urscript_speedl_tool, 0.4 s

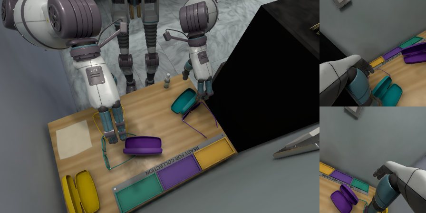R -100 458 188, 5 98 -17, 29 -18 -94, 119, tips 21 -14 152, 30 130 154, 6 130 155. L 172 583 371, 1 100 -7, -46 6 88, 90, tips 22 -2 153, 33 -111 155, 9 -114 154. Base. Camera 743, 6 90 43, 100 -6 0

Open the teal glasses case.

speedl(in_tool([-0.004, 0.004, -0.003, 0.00, 0.00, 0.00]), a=5) # right
rq_move(0) # right
set_thumb([0.000, 0.000, 0.000]) # right
set_index([0.000, 0.000, 0.000]) # right
set_middle([0.000, 0.000, 0.000]) # right
speedl(in_tool([-0.019, -0.054, 0.093, -0.14, -0.06, -0.77]), a=5) # left
rq_move(131) # left
set_thumb([0.000, -0.035, 0.000]) # left
set_index([0.001, 0.035, 0.000]) # left
set_middle([0.000, 0.035, 0.000]) # left
set_base([0.000, 0.000, 0.000])
